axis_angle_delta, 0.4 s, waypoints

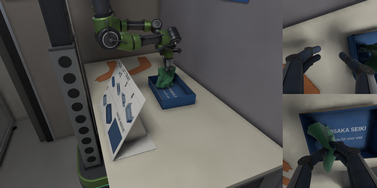R 449 -108 141, 3 1 -100, -7 -100 -1, 0, tips 0 -6 145, 12 5 147, -12 6 147. L 511 62 133, 31 -2 -95, -33 -94 -9, 44, tips 0 31 146, 12 -30 147, -12 -30 147. Base. Camera 3 -1063 625, 23 81 -53, 95 -29 -4

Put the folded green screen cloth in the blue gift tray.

right position: -0.8 -8.0 -7.6; rotation: 1.00 -0.07 0.02 11.7; gripper: 0.0; thumb: 0.0 1.7 -0.8; index: 0.0 -1.4 -0.7; middle: 0.0 -1.3 -0.6
left gripper: 4.5; thumb: 0.0 0.0 0.0; index: 0.0 0.0 0.0; middle: 0.0 -0.1 0.0
base: 0.0 0.0 0.0
